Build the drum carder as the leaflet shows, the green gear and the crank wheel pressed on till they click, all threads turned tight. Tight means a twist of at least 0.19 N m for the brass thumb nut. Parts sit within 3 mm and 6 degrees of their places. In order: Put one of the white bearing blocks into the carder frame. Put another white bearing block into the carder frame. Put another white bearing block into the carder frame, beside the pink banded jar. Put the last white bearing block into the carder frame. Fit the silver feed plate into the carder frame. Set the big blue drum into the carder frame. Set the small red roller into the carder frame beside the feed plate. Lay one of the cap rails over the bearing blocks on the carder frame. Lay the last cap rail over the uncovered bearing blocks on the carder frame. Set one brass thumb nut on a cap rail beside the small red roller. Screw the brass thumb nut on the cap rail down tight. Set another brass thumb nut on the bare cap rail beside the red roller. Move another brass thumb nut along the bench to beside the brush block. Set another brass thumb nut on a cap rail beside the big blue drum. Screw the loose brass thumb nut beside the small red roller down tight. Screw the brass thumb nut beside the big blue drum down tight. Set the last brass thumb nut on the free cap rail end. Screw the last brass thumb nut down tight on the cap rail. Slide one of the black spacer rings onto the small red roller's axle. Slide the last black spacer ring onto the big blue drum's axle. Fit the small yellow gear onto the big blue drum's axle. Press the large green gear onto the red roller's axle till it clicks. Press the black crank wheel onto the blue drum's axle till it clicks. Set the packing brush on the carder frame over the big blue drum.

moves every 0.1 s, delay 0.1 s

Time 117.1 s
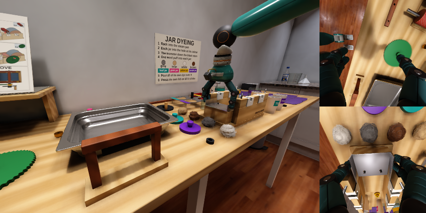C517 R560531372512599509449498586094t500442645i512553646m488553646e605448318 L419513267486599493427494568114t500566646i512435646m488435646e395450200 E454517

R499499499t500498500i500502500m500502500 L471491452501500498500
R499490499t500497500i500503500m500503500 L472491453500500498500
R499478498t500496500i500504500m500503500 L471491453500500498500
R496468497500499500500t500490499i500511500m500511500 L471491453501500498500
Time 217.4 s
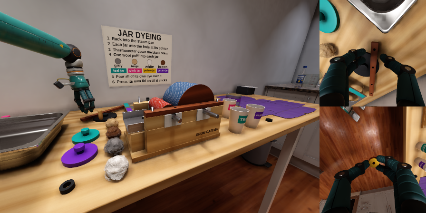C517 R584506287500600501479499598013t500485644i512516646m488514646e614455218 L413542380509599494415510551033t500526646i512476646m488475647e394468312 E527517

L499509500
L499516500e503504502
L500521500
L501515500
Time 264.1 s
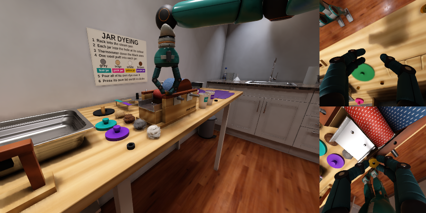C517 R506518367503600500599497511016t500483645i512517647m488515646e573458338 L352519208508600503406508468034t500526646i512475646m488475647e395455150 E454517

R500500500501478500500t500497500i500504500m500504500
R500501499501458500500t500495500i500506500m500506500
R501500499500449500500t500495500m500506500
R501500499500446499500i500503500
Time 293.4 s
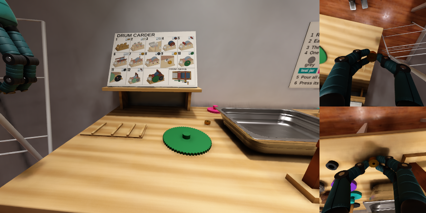C517 R627552287499598521401496510013t500484645i512516645m488513646e634441223 L428506309501600502400501494013t500516645i512486645m488486646e381450249 E488517

R500503500501501500500t500499500i500501500m500501500
Rt500498500i500502500m500502500
R501501500t500497500i500504500m500503500e501503497
R501491498t500495501i500505501m500504500
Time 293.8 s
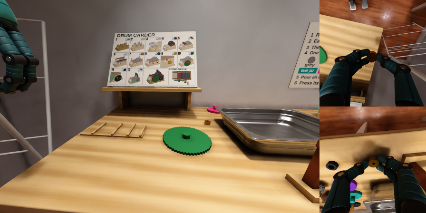C517 R627551287499598522401496511018t500482645i512518645m488516647e634441223 L428506309501600502400501494013t500516645i512486645m488486646e381450249 E488517

R500478498t500491501i500510501m500511500
R500463498i500508501m500509500 Lt500480491i500514494
R499455499499501501500i500504501m500506500
R496455503499504502500
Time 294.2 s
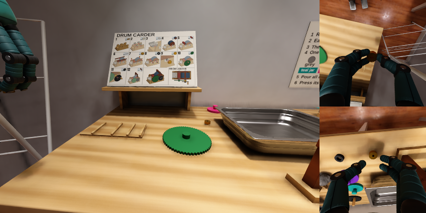C517 R626535287498598521401496512034t500474646i512526646m488525647e631437213 L428505309501600502400501494013t500516645i512486645m488486646e381450249 E488517

R492460509499507502500
R488468515499510503500i500499500
R483473520499513503500e504504510
R478482526498515504500
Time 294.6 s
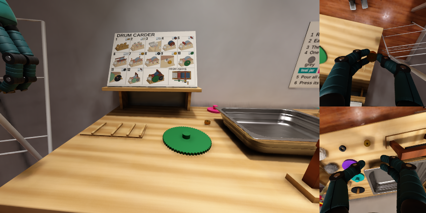C517 R622523293498598520404493526034t500474646i512525647m488525647e631437212 L428506309501600502400501494013t500516645i512486645m488486646e381450249 E488517

R474488533498518505500
R470495537497520505500
R467498539498520505500
R465500540498521505500
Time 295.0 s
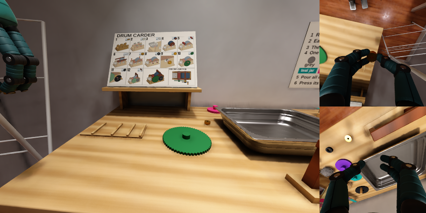C517 R609520308497598518415488552034t500474646i512525646m488525647e634441229 L428506309501600502400501494013t500516645i512486645m488486646e381450249 E488517

R466499541498521505500
R466499541498521505500
R466500541498521504500
R466500541498521504500
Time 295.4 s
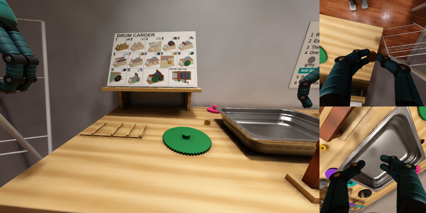C517 R592520328496599515439485578034t500474646i512525646m488525647e633451252 L428506309500600502400501494013t500516645i512486645m488486646e381450249 E488517

R466500541498521504500
R467499540498521504500e478515546
R466500540498521504500e473512545
R467500540498521504500
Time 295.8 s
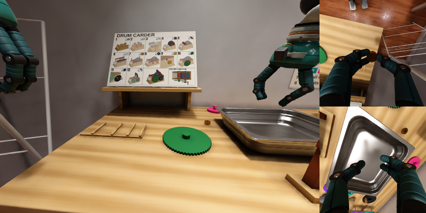C517 R580520343495599514464485592034t500474646i512525646m488525647e623458272 L428506309500600502400501494013t500516645i512486645m488486646e381450249 E488517

R467502539497521504500
R467505537498520504500
R469509534498518503500
R470513530498517502500
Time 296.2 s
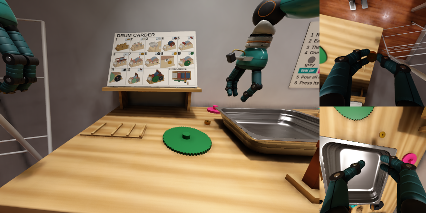C517 R566522359493599511493488599034t500474646i512525646m488525647e609464289 L428506309500600502400501494013t500516645i512486645m488486646e381450249 E488517

R471517526498515502500
R474528517500510502500
R478538508500505501500e483516510
R485533503500502500500
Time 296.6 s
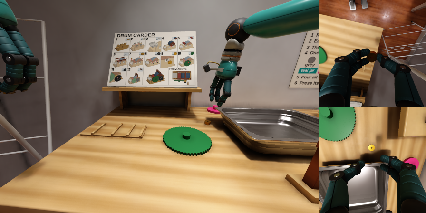C517 R554536367493599510510491599034t500474646i512525646m488525647e597471297 L428506309501600502400501494013t500516645i512486645m488486646e381450249 E488517

R492520502
R496510500
hold
R500501500
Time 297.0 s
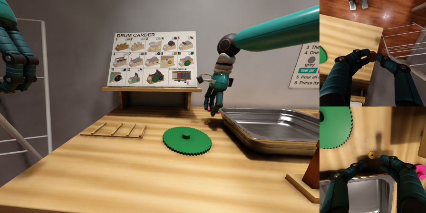C517 R552539368493599511510490599034t500474646i512525646m488525647e595473298 L428506309501600502400501494013t500516645i512486645m488486646e381450249 E488517

hold
R500500500
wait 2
R498513501
R496526502
R497532501
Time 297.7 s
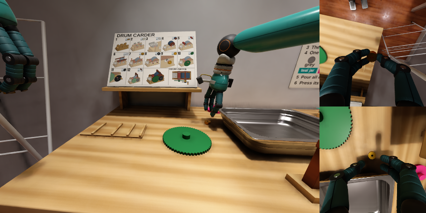C517 R551545368493599510510490599034t500474646i512525646m488525647e594476298 L428506309501600502400501494013t500516645i512486645m488486646e381450249 E488517

R499526501
R500515501
R500505500
R500501500 Lt500479490i500513495m500515494
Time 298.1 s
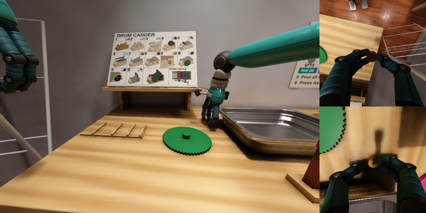C517 R551552368493599510510490599034t500474645i512525646m488525647e592480299 L428506309501600502400501494013t500516645i512486645m488486646e381450249 E488517

hold
Rt500504500i500496500m500496500
R500501500i500495500m500495500
Rt500505500m500495500
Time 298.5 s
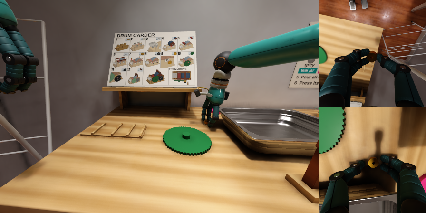C517 R551552368493599510510490599031t500475645i512524646m488523647e592480299 L428506309501600502400501494013t500515645i512485646m488486646e381450249 E488517

Rt500505500i500495500m500495500
Ri500495500m500495500
Rt500504500i500495500m500495500
Rt500504500i500495500m500495500
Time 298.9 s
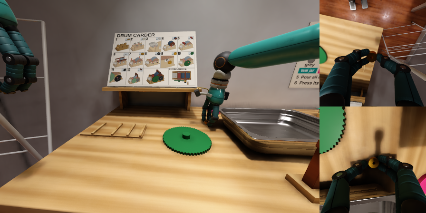C517 R551552368493599510510490599021t500480645i512518647m488518647e592480299 L428506309501600502400501494013t500515645i512485646m488486646e381450249 E488517

Rt500502500i500495500m500495500
Rt500504499i500497499m500497499
Rt500512495i500492496m500491496
Rt500520491i500486494m500486493
Rt500521490i500485493m500485493
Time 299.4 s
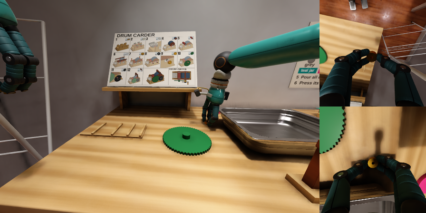C517 R551552368493599510510490599016t500482645i512515646m488515646e593480299 L428506309501600502400501494013t500515645i512485646m488486646e381450249 E488517

Ri500485494m500485494
hold
hold
R500493497
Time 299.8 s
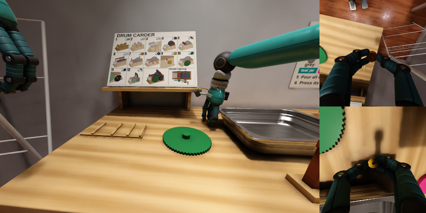C517 R551552368493599510510490599015t500483644i512515646m488514646e593480299 L428506309501600502400501494013t500515645i512485646m488486646e381450249 E488517

R499488494
R498490487
R496496480
R497501479e514494493
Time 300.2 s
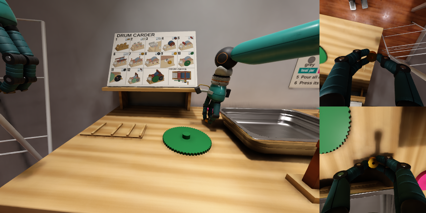C517 R551549364493599511510490599014t500483644i512515646m488514646e597478296 L428506309501600502400501494013t500515645i512485646m488486646e381450249 E488517

R498503483
R498504487
R499506491
R499508495
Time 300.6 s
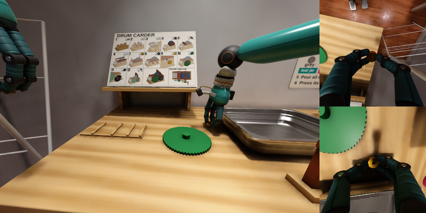C517 R549550357493599511510490599014t500483644i512515646m488514646e601477295 L428506309501600502400501494013t500515645i512485646m488486646e381450249 E488517

R500509498
hold
hold
hold
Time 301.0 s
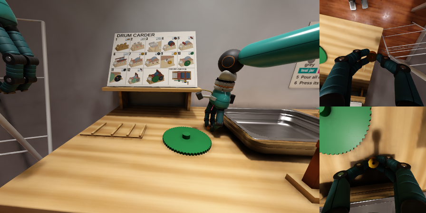C517 R549552356493599511510490599014t500483644i512515646m488514646e601478294 L428506309501600502400501494013t500515645i512485646m488486646e381450249 E488517

hold
Rt500510496i500492497m500493497
Rt500499500i500499500m500499500
Rt500498500i500501500m500501500
R500500500t500497500i500502500m500502500
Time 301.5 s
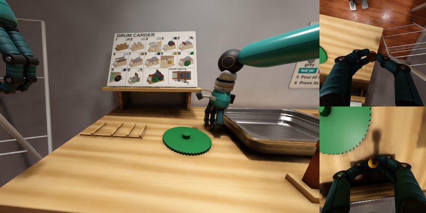C517 R549552357493599511510490599017t500481644i512516646m488515646e601478295 L428506309501600502400501494013t500515645i512485646m488486646e381450249 E488517

R500494500t500497500i500504500m500504500
R500486499t500493501i500508500m500509500
R500478500500496499500t500493501
R500477500498491497500t500496501
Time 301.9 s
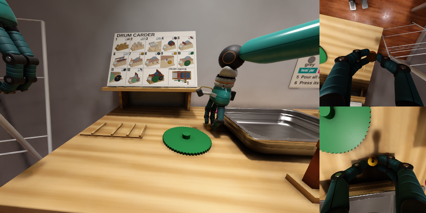C517 R549546356494599510506490599032t500475645i512524646m488523646e601475294 L428506309501600502400501494013t500515645i512485646m488486646e381450249 E488517

R500480501497485496500
R499484502497482495500
R499490501497484496500
R499495500498489497500
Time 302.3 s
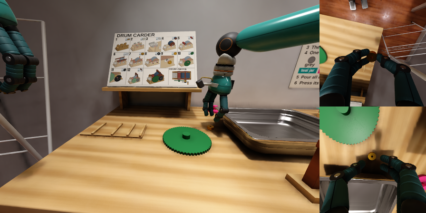C517 R549540357498600504482495598034t500474646i512525646m488525646e598472296 L428506309501600502400501494013t500515645i512485646m488486646e381450249 E488517

R500499500499495498500
R500500501500498499500
R500500501
hold
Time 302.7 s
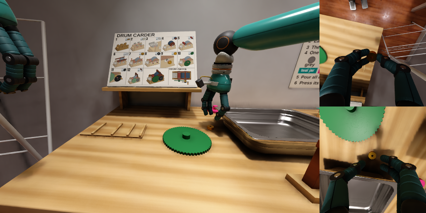C517 R549540357499600504479496598034t500474646i512525646m488525646e597472297 L428506309501600502400501494013t500515645i512485646m488486646e381450249 E488517

hold
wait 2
R500513499
R500525499e499508501
R500530499
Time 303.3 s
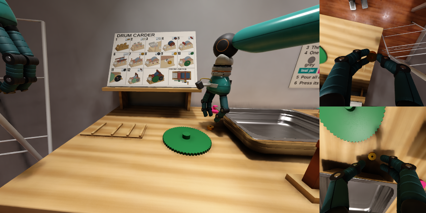C517 R549545357499600504479496598034t500474646i512525646m488525646e596474297 L428506309501600502400501494013t500515645i512485646m488486646e381450249 E488517

R500525500
R501516500
hold
hold
